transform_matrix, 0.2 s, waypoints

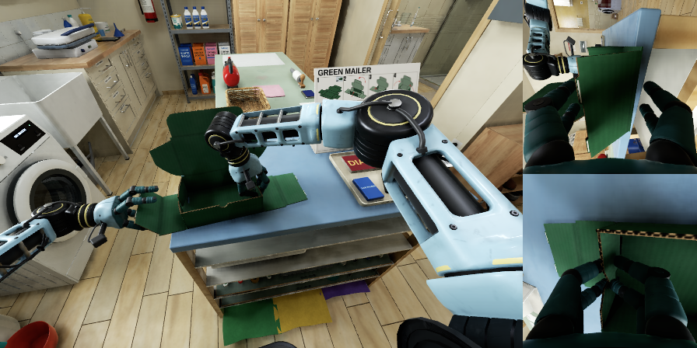R 517 -109 915, 1 -34 -94, -4 94 -34, 0, tips 19 -2 128, 19 12 128, -19 6 126, -19 -7 127. L 516 174 917, 0 -99 -13, 0 13 -99, 90, tips 18 53 131, 19 -53 131, -19 -53 131, -19 53 131. Base. Camera 133 -20 1355, 70 -18 -69, -25 -97 0
right matrix: -0.999 -0.040 0.014 0.517 -0.042 0.941 -0.336 -0.109 0.000 -0.336 -0.942 0.915; gripper: 0.000; thumb: 0.019 -0.002 0.128; index: 0.019 0.012 0.128; middle: -0.019 0.006 0.126; ring: -0.019 -0.007 0.127
left matrix: -1.000 -0.003 0.003 0.516 -0.004 0.126 -0.992 0.174 0.002 -0.992 -0.126 0.917; gripper: 0.090; thumb: 0.018 0.053 0.131; index: 0.019 -0.053 0.131; middle: -0.019 -0.053 0.131; ring: -0.019 0.053 0.131
base: 0.000 0.000 0.000

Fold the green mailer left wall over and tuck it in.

right matrix: -0.999 -0.038 0.016 0.517 -0.041 0.942 -0.333 -0.110 -0.003 -0.334 -0.943 0.912; thumb: 0.019 0.022 0.111; index: 0.019 -0.010 0.119; middle: -0.019 -0.018 0.111; ring: -0.019 0.025 0.099
left matrix: -1.000 -0.004 0.004 0.516 -0.004 0.128 -0.992 0.162 0.003 -0.992 -0.128 0.917; gripper: 0.091
